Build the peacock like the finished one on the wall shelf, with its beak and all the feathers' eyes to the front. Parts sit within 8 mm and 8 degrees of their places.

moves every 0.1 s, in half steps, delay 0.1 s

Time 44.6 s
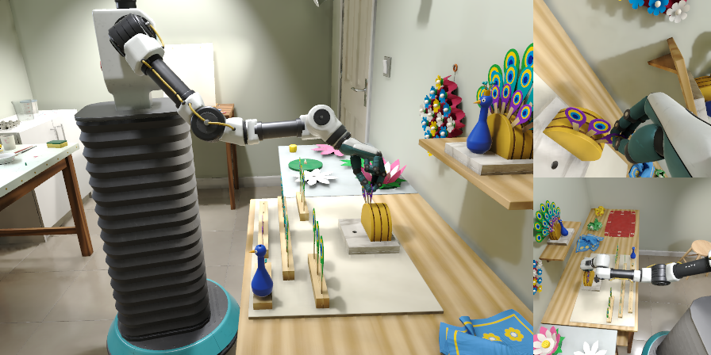C521 R565598487511590457599488501000t515541624i524551625m506552625r490542556l478542551e457559520

R498502501t501500500i500499500m500499500
Rt500498500i500502500m500502500
Rt500496500i500505500m500504500
R498492501t500490500i500512500m500511500r500499502l500499501
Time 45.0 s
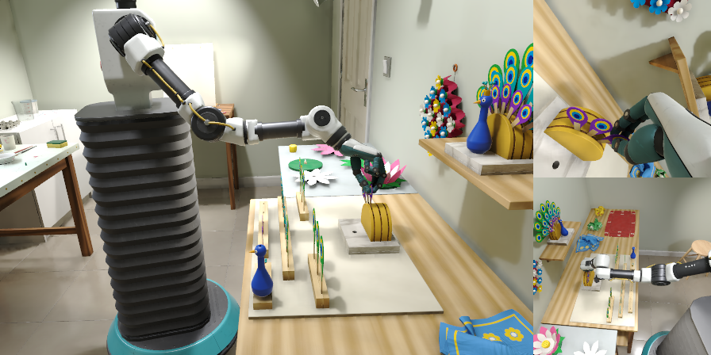C521 R565599487511590457599488501000t515538624i524553626m506554625r490542556l478542551e457559520

R496486502t500489500i500512500m500511500r500497503l500500503
R496470502t500494500i499508500m500507500r500499506l500499504
R494454501r500499504
R488438502497500499500r500500503l501497504
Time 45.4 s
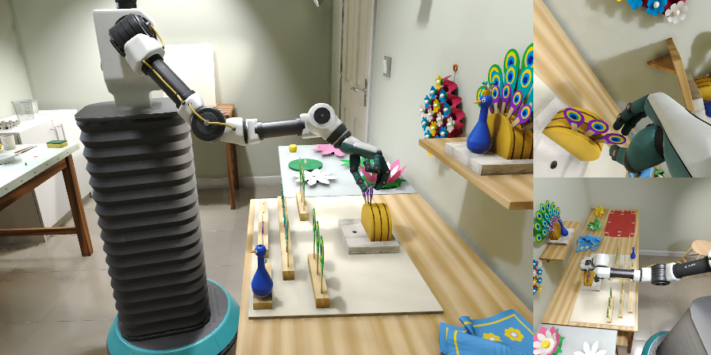C521 R565595487511590457599488501020t515529624i524565625m507564625r490540561l478541555e457559519

R475434504496500500500r500500502l501498503
R444438509491500500500r500500502l501499503
R412450512489498501500r500500502
R389470517488498502500r500500502l500500502
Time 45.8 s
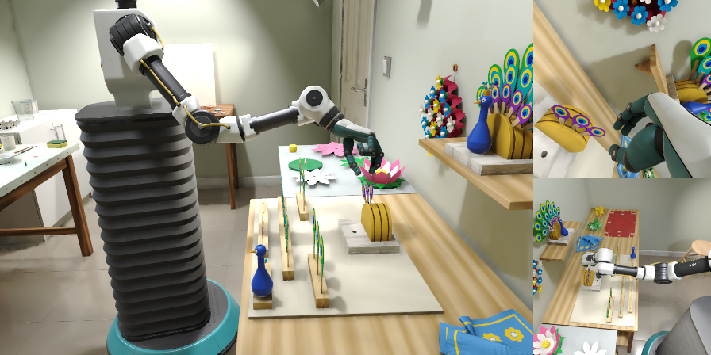C521 R558585488511588454599488501020t515529624i523565625m507564625r490540564l479539558e453561516

R383486518488498502500r500500502l500500501
R380506520490500503500
R380518520494500501500
R384528520496498502500
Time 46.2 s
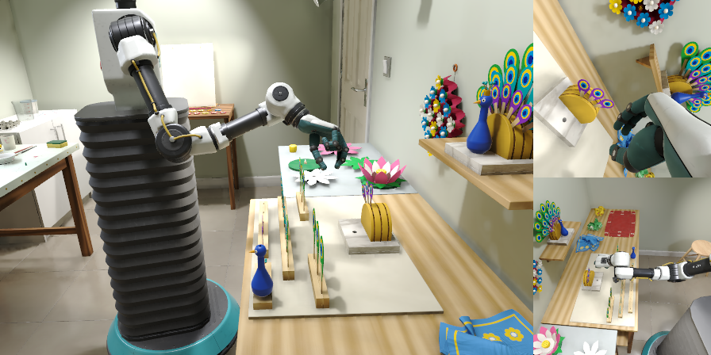C521 R535583491511584448599489504020t515529624i523565625m507564625r490540566l479539560e434569508

R388536518
R389544513
R390552510499500503500
R394556504
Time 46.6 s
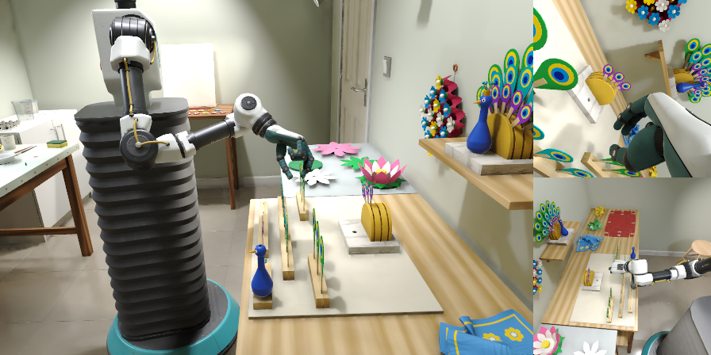C521 R514591494512584447599489505020t515529624i523565625m507564625r490540566l479539560e412570499

R400560498499498503500
R414562491501498502500
R434564485
R459552483501500502500
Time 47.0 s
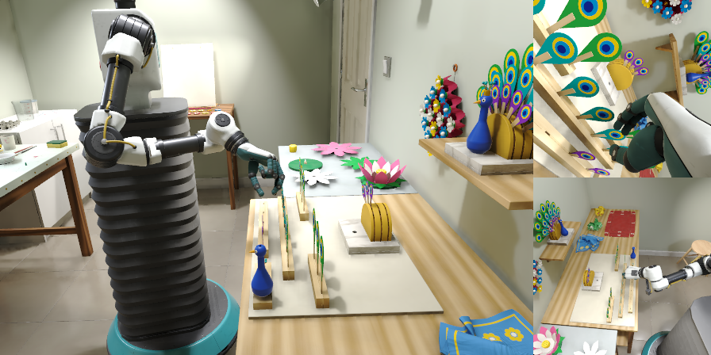C521 R495603493511584447599490506020t515529624i523565625m507564625r490540566l479539560e392566493

R483538484
R498518492
hold
hold
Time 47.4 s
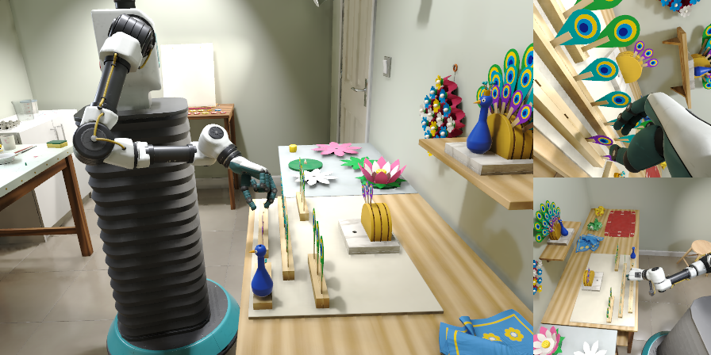C521 R491610490511584447599491506020t515529624i523565625m507564625r490540566l479539560e386563491

hold
R507518492502502504500t500505500i500495500m500495500
R511536483505504506500
R512544480t500505500i500495500m500495500
R509534486t500504500i500494500m500495500
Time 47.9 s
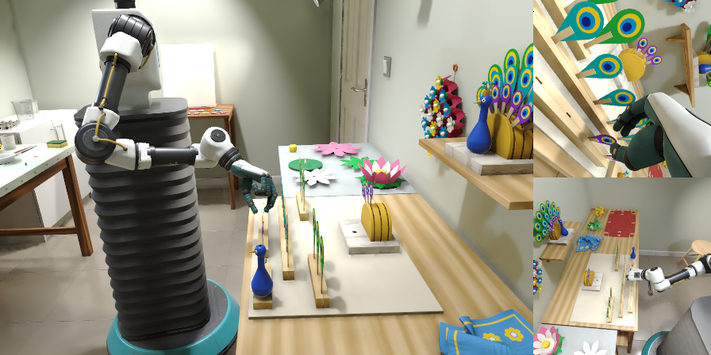C521 R492613489508585448600493504013t515533624i524561626m507561625r490540566l479539560e387563491

R503520494t500504500i500495500m500495500
Rt500504500i500494500m500495500
Rt500505500i500494500m500495500
Rt500505500m500495500
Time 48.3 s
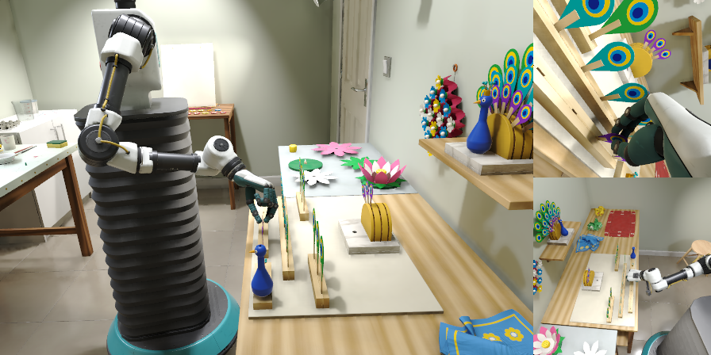C521 R493618487508586449600493504002t515538624i524555626m507555625r490540566l479539560e388564492

R501496502t500502500m500499500
R501492502t501507497i499496498m499497498r500500499l500500499
R501472502t502513494i498493497m499494496r500500497l501500497
R503448501t502518492i498492496m499492495
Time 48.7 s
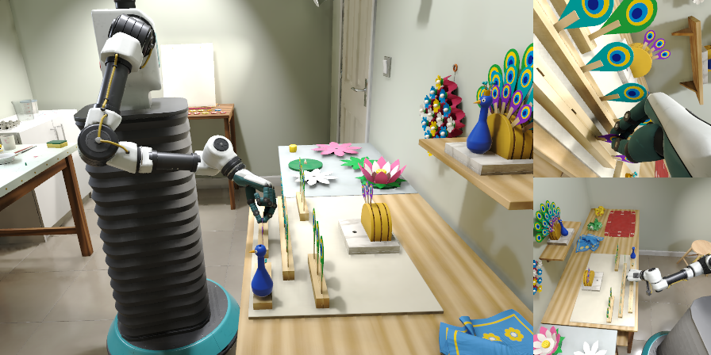C521 R493618487508586449600493504000t515539625i524552626m506553626r490540566l479539559e388564492

R510420502501500502500r500500497l501501497
R522406504503500501500t502516494i498492497r500500497l501501497
R545400508505500502500
R567406508507500501500r500500497l500500498
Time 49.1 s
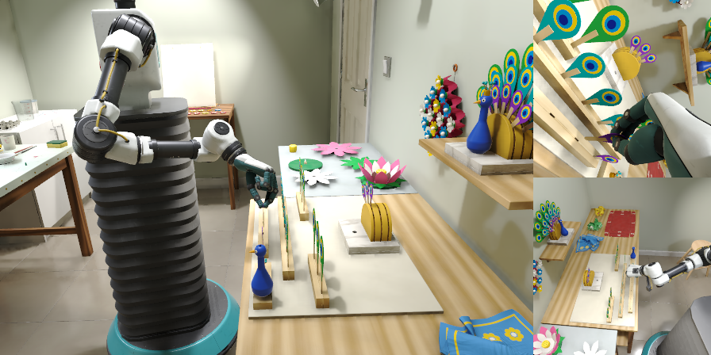C521 R494604487508586450600493504000t515541624i524552625m506552625r490540562l479540555e392555481

R587412502511500499500
R598424494513500500500r500501497l500500498
R602438480513500500500
R606450469515500499500
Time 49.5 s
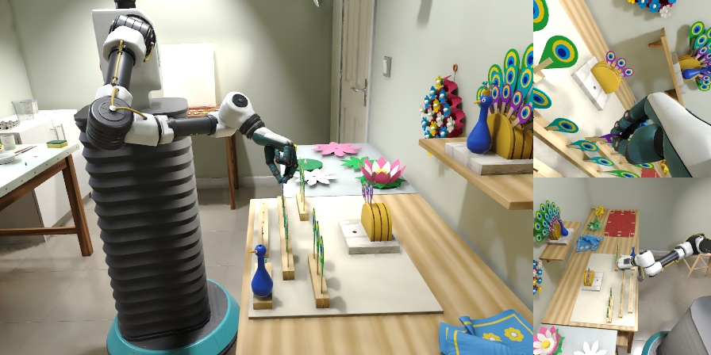C521 R509588486508589456600493504000t515540624i524551626m506552625r490540559l479540553e409545472

R609462459517500498500r499501499l500501499
R611474453517500498500
R612486455517500498500
R613496461515500499500r500501499l500501499
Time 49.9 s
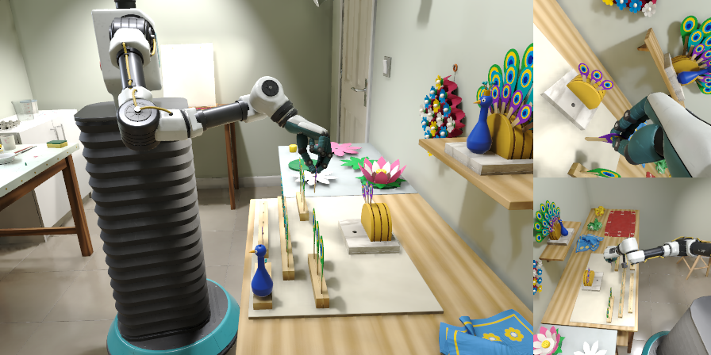C521 R530581479508594466600493503000t515540624i524551626m506552625r490541557l479541552e425549478

R614506472515500499500
R608516482514500497500
R598530494512500498500
R584544501510500497500
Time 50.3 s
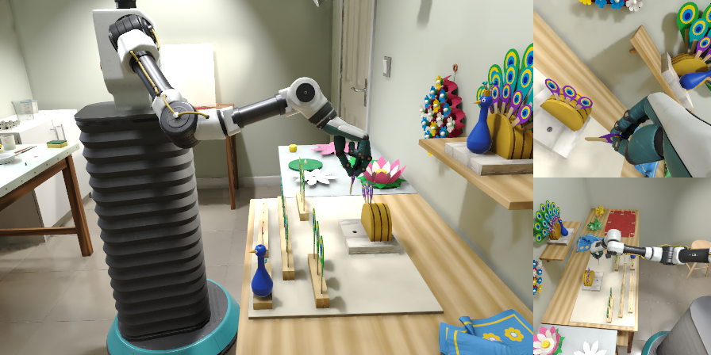C521 R553582472508597478600492502000t515540624i524551626m506552625r490542556l478542551e447552494

R556546511506500499500
R525538514
R506524511
hold
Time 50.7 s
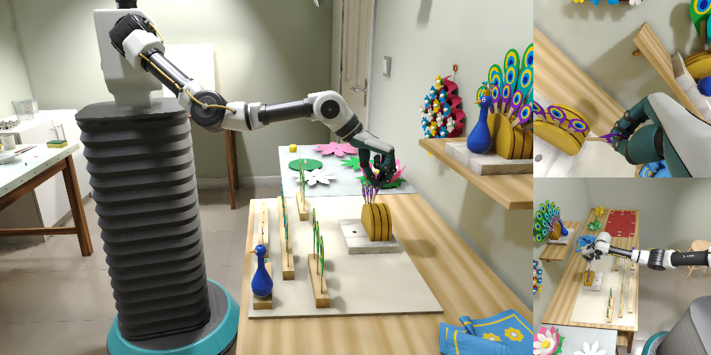C521 R565590473508598483600492501000t515540624i524551626m506552625r490542556l478542551e461547506

hold
hold
hold
hold
hold
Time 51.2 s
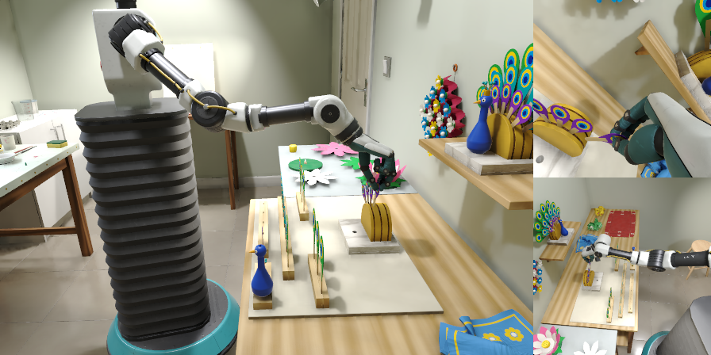C521 R566592474508598483600492501000t515540624i524551626m506552625r490542556l478542551e462548507

R492494502i497491496m500493497r500501500
hold
hold
hold
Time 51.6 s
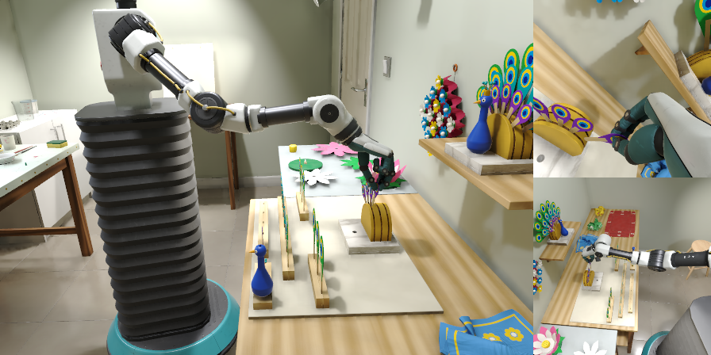C521 R565591474509598483600492501000t515540624i523551625m507552625r490543556l478542551e461548506

R497498504498502496500
R496500505497504495500
R494502505497504495500
R496502505495504496500
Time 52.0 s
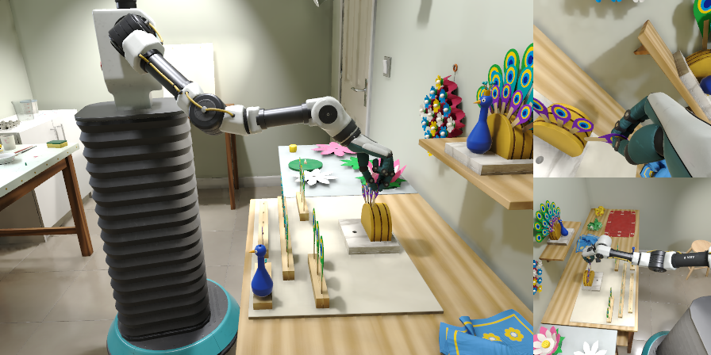C521 R565592474510598482599490500000t515540624i523551625m507552625r490543556l478542551e460549506

R497508508
R498518513
R498522513
R498522513
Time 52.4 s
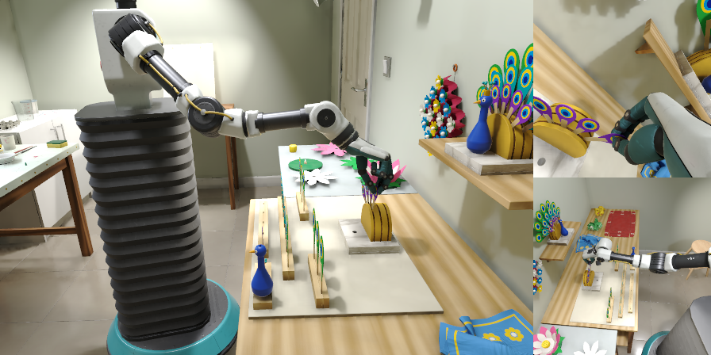C521 R565595475511597480599488498000t515540624i523551625m507552625r490543556l478542551e459551508

R498522513
R495522512
hold
R496502505
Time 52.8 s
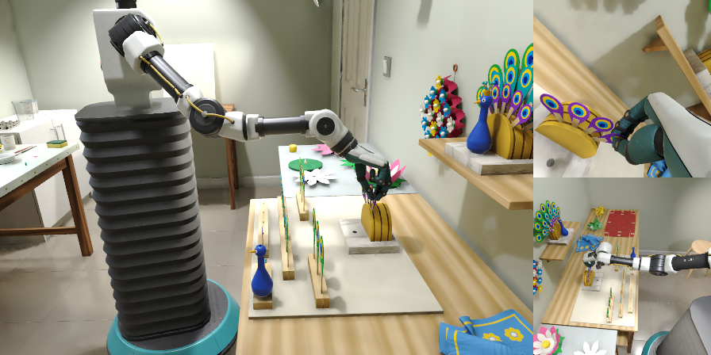C521 R565600477511597480599488499000t515540624i523551625m507552625r490543556l478542551e459553510

hold
Rt502516494i499492497m498493496
hold
Rt501508497i499496498m499496498
Rt501500500i499500500m501500500
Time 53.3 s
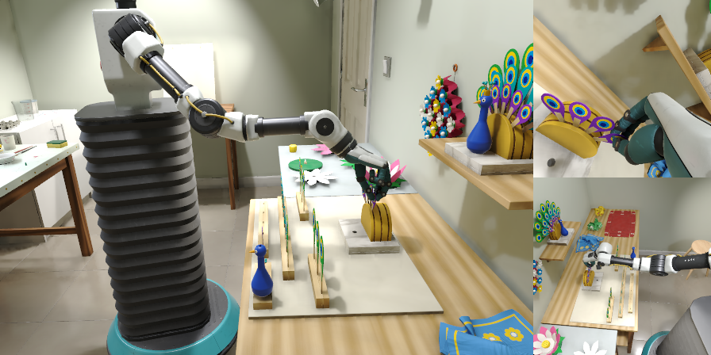C521 R565600477512597479599488499000t515540624i524551625m506552625r490543556l478542551e459553510

R497500504t500498500i499502500m501502500
Rt500496500i500504500m501504500
R498496501t500490500i500513500m501512500r500499502l500499501
R497490499t500490500m500511500r500498504l501497503
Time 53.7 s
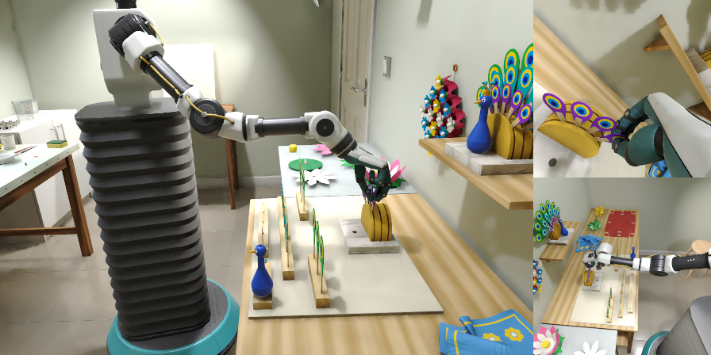C521 R565601478511597480599488499001t515538624i523553625m507554625r490543556l478542551e459553510

R497480495t500494500i500508500r500499503l501498505
R497464490m499502500r500499506
R494446488502500499500l500500502
R488432490504500500500r500499505l500500502
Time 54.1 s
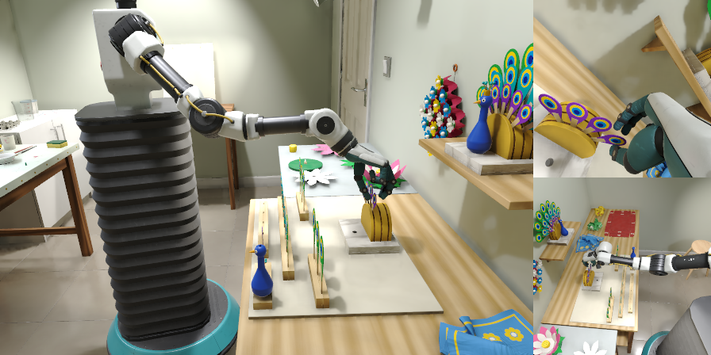C521 R565597476511597480599488498020t515529624i523564625m507565625r490541562l479539556e459552508

R472428508507500501500r500500502
R452428534512498501500r500500502l500500502
R433438562516498501500
R423452581519498501500l500500502
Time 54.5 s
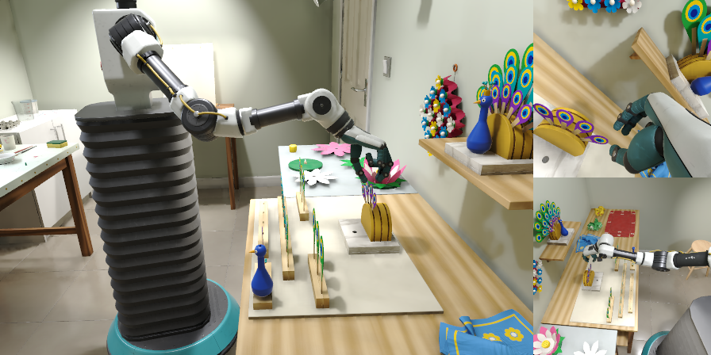C521 R561585478511598484599488498020t515529624i523564625m506565625r490540565l478539557e453553502

R420470589519498501500
R420486594517498502500l501500501
R420500594515498503500
R419512595515498503500
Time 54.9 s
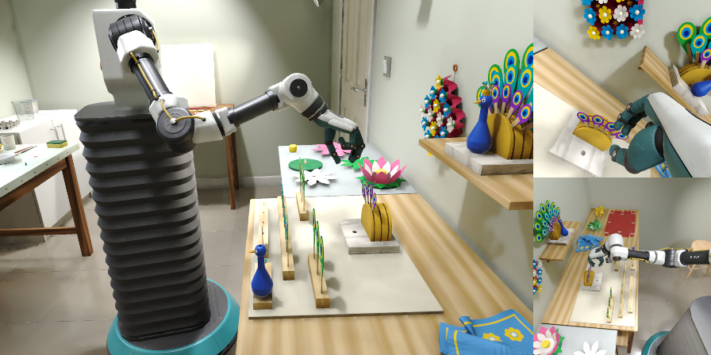C521 R546579494512599495599488498020t515529624i523564625m506565625r490540566l478539559e439557493

R419520592514498502500
R421526591514498502500
R420530589514498502500
R419532587517498502500
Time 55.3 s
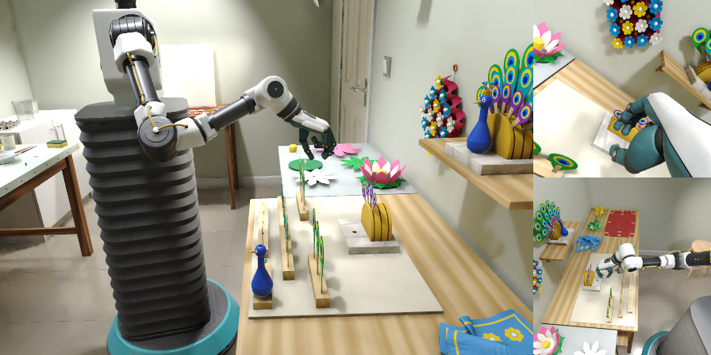C521 R531582512511599504599489498020t515529624i523564625m506565625r490540566l479539559e427562492

R418536586517498502500
R422538584517498502500
R431544579517498502500
R441552572517498502500
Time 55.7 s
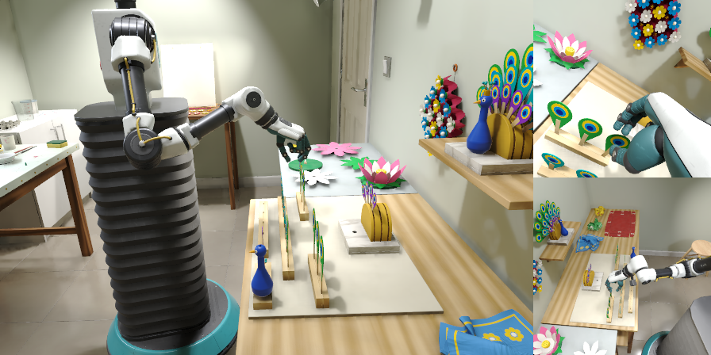C521 R513590531510598517600491498020t515529624i523564625m506565625r490540566l479539559e410573504

R459552555512498501500
R477544534
R493528517503498501500
R499512507
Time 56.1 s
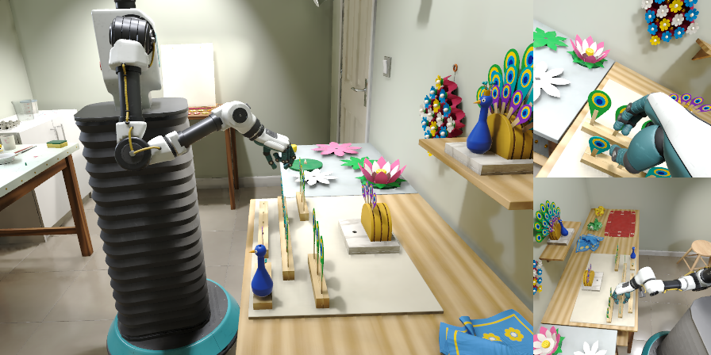C521 R506599541509597523600491498020t515529624i523564625m506565625r490540566l479539559e402577514

hold
hold
hold
hold
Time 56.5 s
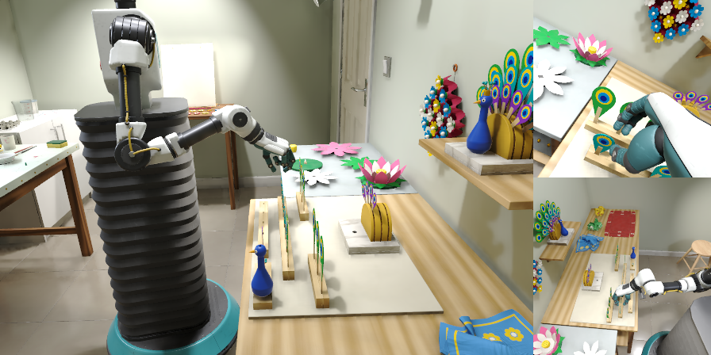C521 R506601541509597524600491499020t515529624i523564625m506565625r490540566l479539559e402578515

hold
R504498503
R504500503
hold
hold
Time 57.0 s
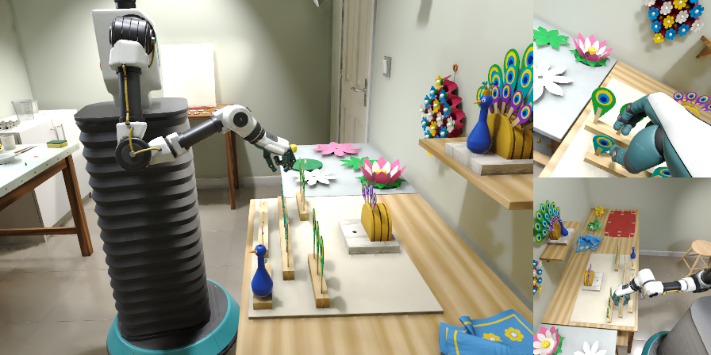C521 R506601541509597524600491499020t515529624i523564625m506565625r490540566l479539559e402578515

hold
R503518510498502501500t500504500i500495500m500496500
R506536520499502503500
R505544522i500495500m500495500
R503534519t500503500i500495500m500495500
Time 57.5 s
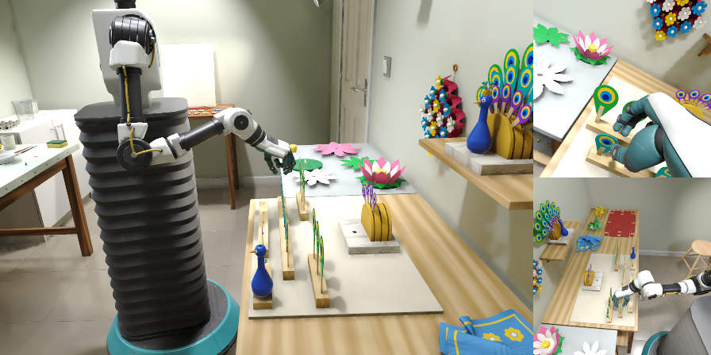C521 R507605543508597524600492498014t515532624i523561626m506562625r490540566l479539559e402579519

R503518510t500503500i500495500m500495500
R500506504t500503500i500494500m500495500
Rt500503500i500494500m500495500
Rt500503500m500495500
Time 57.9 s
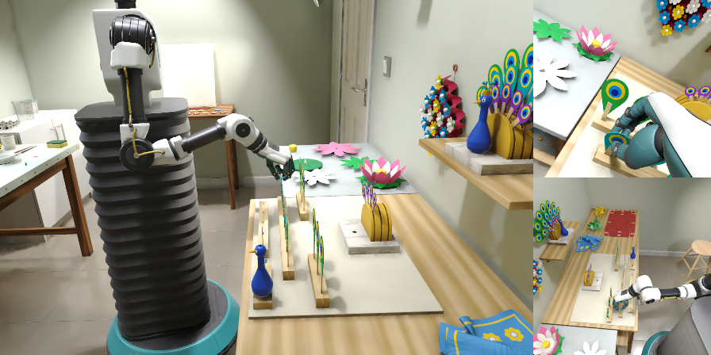C521 R507610545508597524600493498005t515535624i524555626m506556625r490540566l479539559e401580524

R501496502t500504500m500496500
R501490502t500504500
R502472504t501503499i499496499m500498499
R500452504498500501500t501509496i498493497m499496497r500500498l500500498
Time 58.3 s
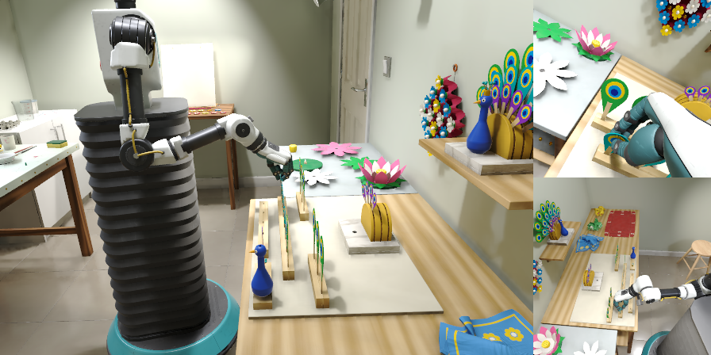C521 R507609545508597524600493498000t515538625i524552626m507552626r490540566l479539559e401580523

R503428501491500500500t502515494i498490496m499493495r500500497
R507410496484500499500t502516494m499493496l501500497
R517398493475500500500r500500497
R528394490469500501500i497493497r500500497l501501498
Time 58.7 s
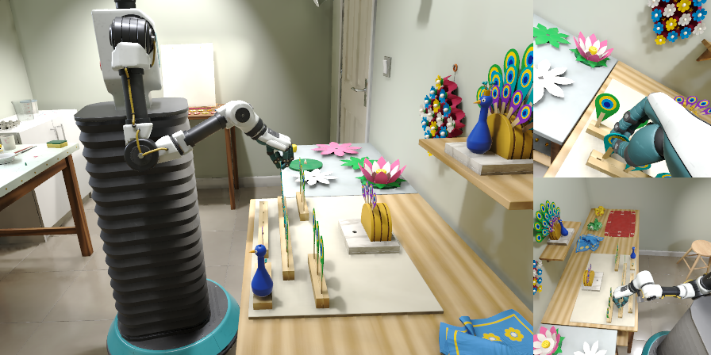C521 R508597544508598519600492498000t515538624i524549625m506551624r490540564l479539557e406580525

R544398488466500500500r500500497l500500498
R561406486463500499500r500500497l500500498
R580428490463498499500
R595454495464498501500r500501497l500501498
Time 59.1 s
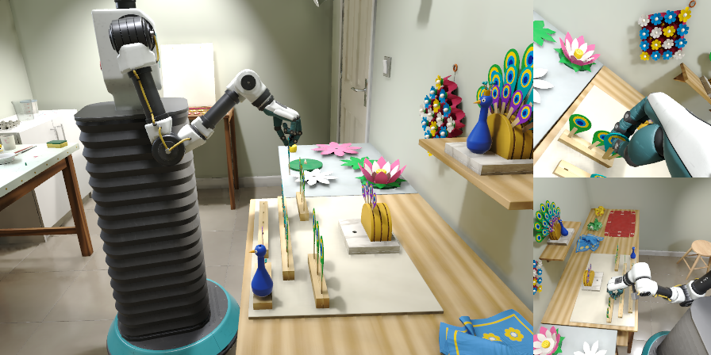C521 R516578541508600497600492500000t515539624i523549625m506551625r490540560l479539554e425579536

R606482501468500499500
R609502501470500498500
R608522500473500496500r499501498l500501499
R605536497476500497500
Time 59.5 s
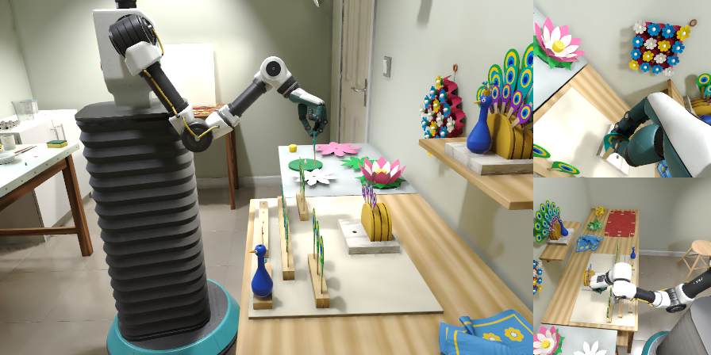C521 R536573539508597476600492502000t515539624i523549625m506551625r491541558l479540552e443572547

R600548493476500497500
R595556487474498498500
R587566477473498496500r500502499l500501499
R574570465473498496500
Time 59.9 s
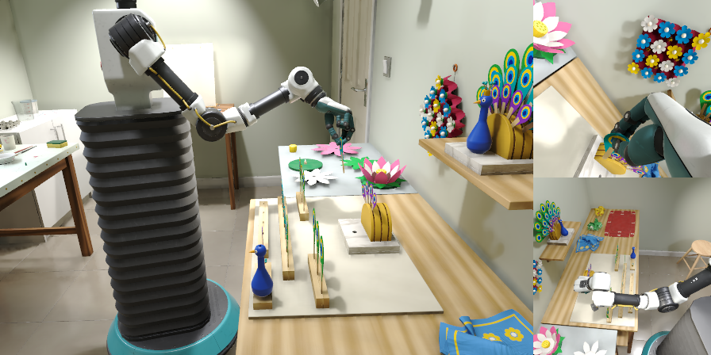C521 R556581536508591460600493504000t515539624i523549625m506551625r490542556l478541552e454565550

R554570456470500495500
R536562452471500497500
R517548459478498496500
R505530470487498496500
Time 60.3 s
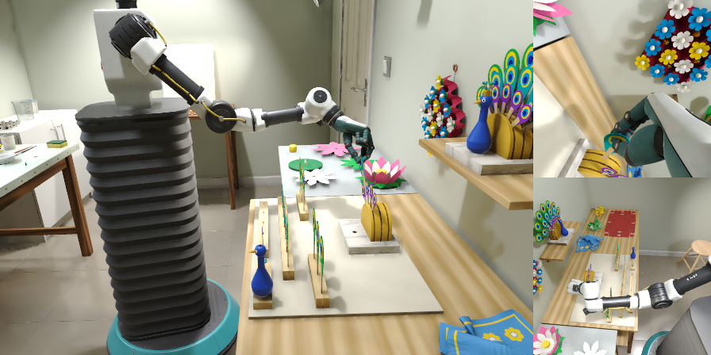C521 R568594528509581442600493506000t515539624i523549625m506551625r490543555l478542551e461559549

R499514485492498497500
hold
hold
hold
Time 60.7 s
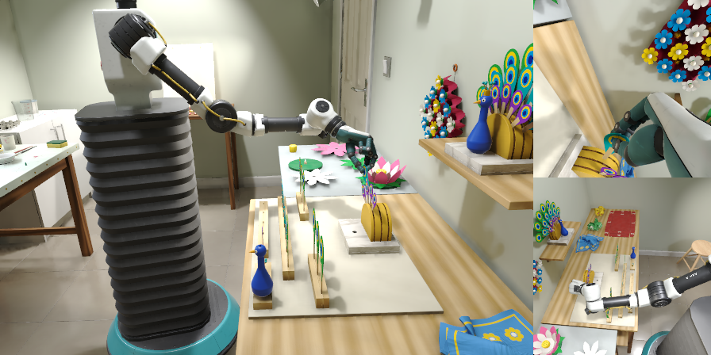C521 R569598523510577437599493507000t515539624i523549625m506551625r490543555l478542551e461558548

hold
hold
R495496498
hold
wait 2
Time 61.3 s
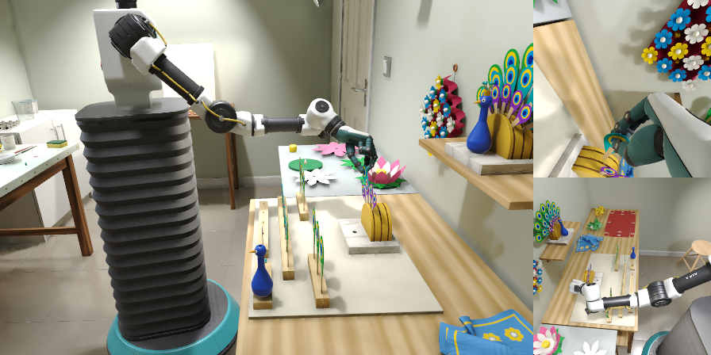C521 R569598523511577437599492507000t515539624i523549625m506551625r490543555l478542551e461559547

R500500496504508495500
R502502490505512493500
R501508481505510493500
R500512478
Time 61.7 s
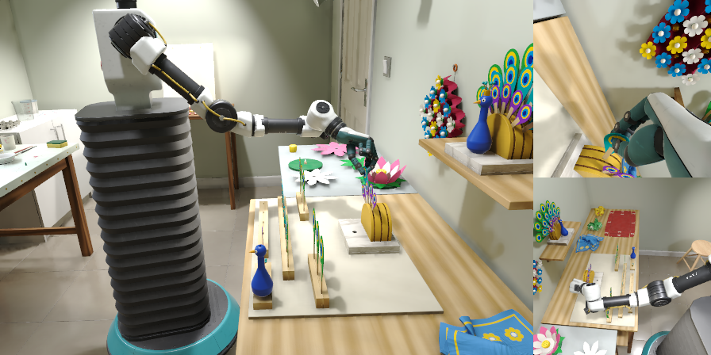C521 R570599522510578438599489502000t515539624i523549625m506551625r490543555l478542551e462558547

R496516475
R496514475
R498514474
R499514476t501515494
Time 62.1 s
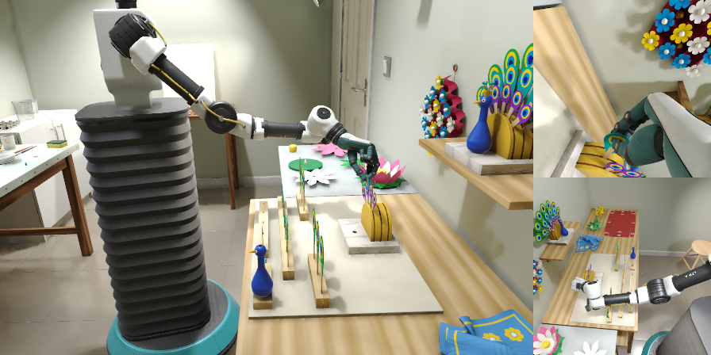C521 R570603516510579439599488501000t515539624i523549625m506551625r490543555l478542551e462558544

R497508486
R497500495
hold
hold
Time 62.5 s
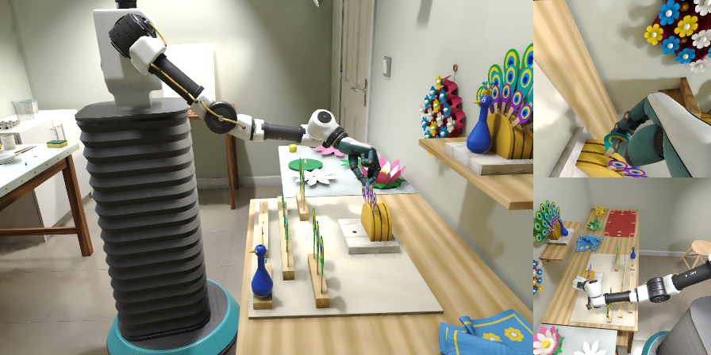C521 R570604514510579439599488501000t514539623i523550625m506551625r490543555l478542551e462558542

Rt501511496i499494498m500495498
R496498497t500504499i500498499m500498499
Rt500499500i500501500m500501500
Rt500497500i501505501m500503500
R498496501t500495500i499505500m500505500
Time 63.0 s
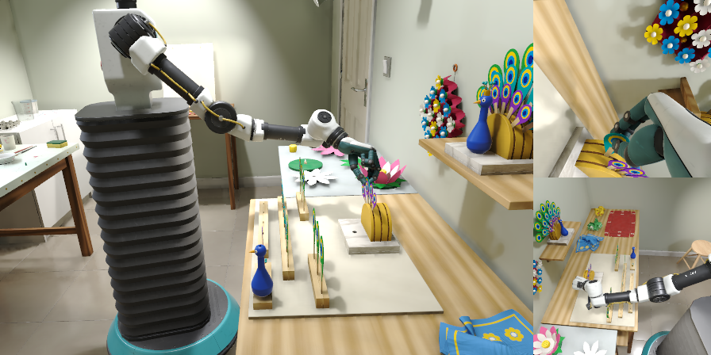C521 R570604514510579439599488501000t515538624i524550625m506552625r490543555l478542551e462558542

R497490508t500489500i500513500m500512500r500498504l500498503
R499480523t500493501l500499504
R494472537t500497501i500508500r500498507l501498505
R488460549505500502500r500500504l501499502
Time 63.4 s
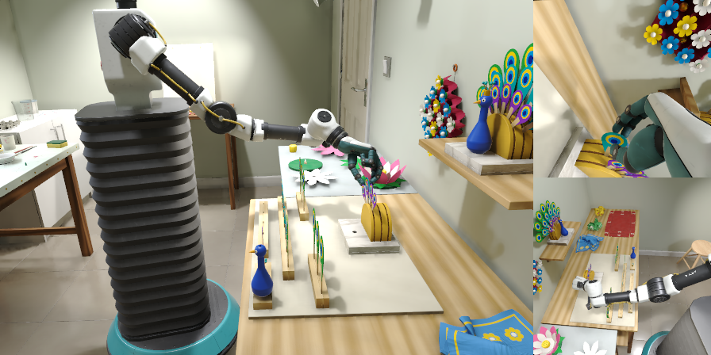C521 R570603516510579439599488501019t514529624i524563626m506563625r490541559l478541554e462559544

R473454557512498501500r500500502l501498503
R452450555519498501500r500500502l501499503
R429452551522498502500
R411454537523498501500r500500502l500500502
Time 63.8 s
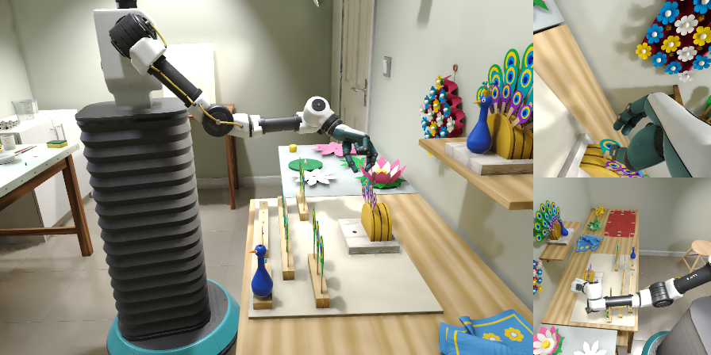C521 R565596525510583445599489501019t515530625i524564626m506564625r490541563l479539557e457562547

R399460526526498502500r500500502
R387466512526498502500
R384472502526498502500r500499501
R379482493526498502500
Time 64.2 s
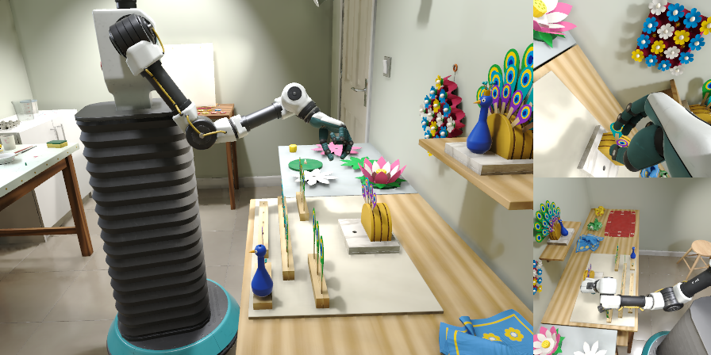C521 R547589531511591460599489501019t515530625i524564626m506564625r490541565l479539559e443572546

R381492488527498504500
R382508483527498504500
R385522479529498503500
R398538481526498502500
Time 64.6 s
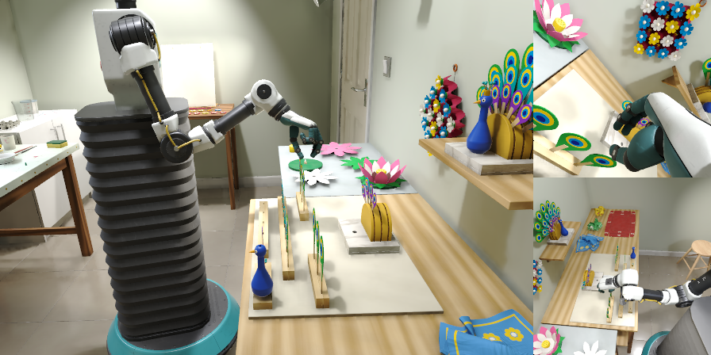C521 R524588530510597477599490501019t514530625i524564626m506564625r490540566l479539559e425579534

R417550485524498503500
R445550490520498503500
R473540496513500502500
R491524500507500501500
